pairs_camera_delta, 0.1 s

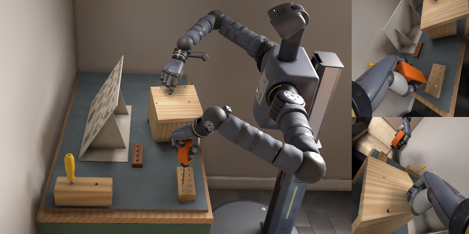R -22 -107 1753, -27 92 28, -23 22 -95, 0, tips 21 44 80, 17 51 125, 7 43 74, -10 40 66, -22 39 59. L 31 117 1420, -7 83 56, 77 40 -50, 36, tips 15 -20 124, 24 -71 125, 6 -71 125, -10 -43 56, -22 -42 51. Base. Camera 1093, 8 -83 -55

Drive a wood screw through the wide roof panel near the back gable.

R: position x=-2 y=+8 z=+6 rotation rx=+0.7 ry=+0.4 rz=-0.5 thumb thumb_x=+0 thumb_y=+1 thumb_z=+0 index index_x=-2 index_y=+0 index_z=-1 middle middle_x=+0 middle_y=+0 middle_z=+0 ring ring_x=+0 ring_y=+0 ring_z=+0 little little_x=+0 little_y=+0 little_z=+0 | L: position x=+0 y=-11 z=-7 rotation rx=+0.0 ry=+0.2 rz=-0.3 grip=-14 thumb thumb_x=+4 thumb_y=-33 thumb_z=-10 index index_x=-2 index_y=+17 index_z=-4 middle middle_x=-1 middle_y=+16 middle_z=-6 ring ring_x=+0 ring_y=+0 ring_z=+0 little little_x=+1 little_y=+1 little_z=+1
